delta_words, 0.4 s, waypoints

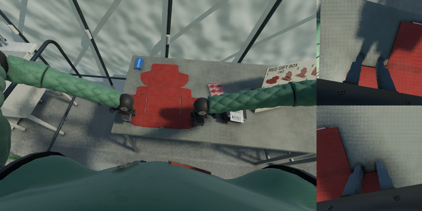R 236 819 347, 7 100 0, 0 0 -100, 28. L -184 819 373, -8 100 1, 11 0 99, 28. Base. Head 3 60. Camera 831, 0 87 50, 100 0 0

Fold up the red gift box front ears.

R left 4 up 3 tipaway 4 L right 5 up 3 near 1 tipaway 4 tipright 1 open 1 B500500500 E499500
